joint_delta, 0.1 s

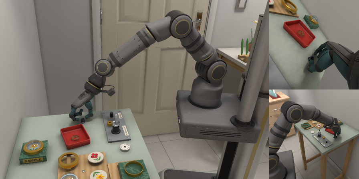R joints -24 36 -6 91 38 21 -45, 559 230 832, -2 2 -100, 83 56 0, 13, tips 14 21 91, 14 57 92, 5 37 62. Torso joints 468. Base. Camera 314 1001 1368, 6 -89 -45, -100 -8 4

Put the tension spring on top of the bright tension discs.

R507510510501506488490496t500501500i501495500m500500500 B500500500
